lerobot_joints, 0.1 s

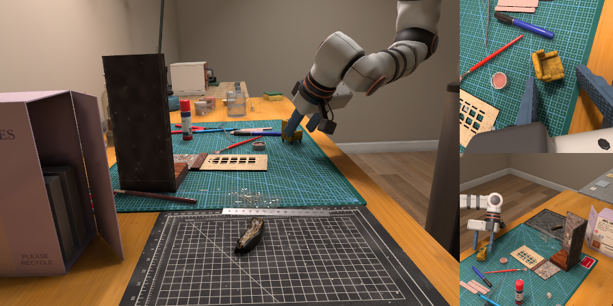R joints -22 3 107 -33 -96 105, 229 -350 43, -15 -59 -79, -97 24 0, 57. Torso joints 806. Camera 826 76 228, -65 -69 -31, -72 69 -4
{"j1.pos": -21.6, "j2.pos": 3.4, "j3.pos": 107.4, "j4.pos": -33.4, "j5.pos": -96.0, "j6.pos": 104.6, "grip.pos": 59, "t1.pos": 806.0}

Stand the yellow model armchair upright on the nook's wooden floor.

{"j1.pos": -23.1, "j2.pos": 7.2, "j3.pos": 105.5, "j4.pos": -29.6, "j5.pos": -93.8, "j6.pos": 107.5, "grip.pos": 59, "t1.pos": 806.0}
